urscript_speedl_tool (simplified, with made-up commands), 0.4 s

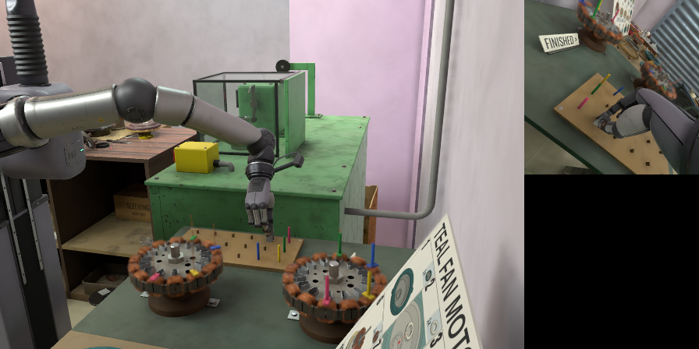R 1 420 906, 16 99 -5, -30 1 -95, 2, tips 13 29 105, 13 49 106, 5 37 62, -8 34 55. Base. Camera 449, -1 31 95, 100 3 0

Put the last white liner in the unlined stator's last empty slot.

speedl(in_tool([0.001, 0.000, -0.013, 0.00, 0.00, 0.00]), a=5)
rq_move(255)
set_thumb([0.000, 0.004, 0.000])
set_index([0.000, -0.004, 0.000])
set_middle([0.000, 0.000, -0.005])
set_ring([0.000, 0.000, 0.000])
set_base([0.000, 0.000, 0.000])
